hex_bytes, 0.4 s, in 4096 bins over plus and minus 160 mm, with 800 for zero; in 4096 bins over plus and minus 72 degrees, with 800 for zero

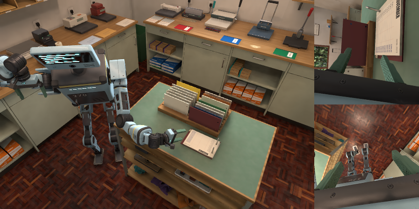R -672 731 839, 0 100 0, -99 0 -15, 110. L 156 1050 819, 85 29 44, -26 96 -13, 67. Base. Camera 1166, 0 69 72, 100 0 0

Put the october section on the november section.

80080080080080080000067A45D9896AD7D66DFC47800800800
